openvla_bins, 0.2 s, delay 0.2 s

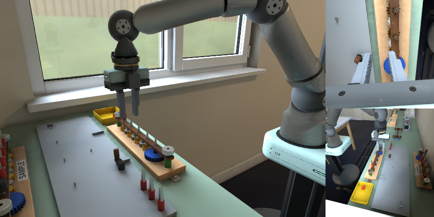R -94 11 619, 0 94 33, 83 -19 52, 28. Camera 1143, 0 -94 -33

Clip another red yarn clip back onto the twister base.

138 149 98 128 128 128 64
